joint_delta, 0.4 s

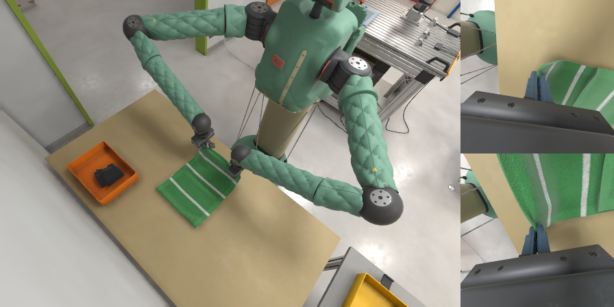R joints 87 43 -113 125 78 -72 -4, 548 -117 885, -10 0 -99, 99 -2 -10, 4. L joints 93 40 -120 125 -100 66 -5, 544 111 884, -10 0 -99, 99 -2 -10, 3. Torso joints 757. Base. Camera 1014 335 1924, -44 -27 -86, -66 74 10

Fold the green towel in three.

R522484549394680438371496 L518487550390697569349497 B500500500
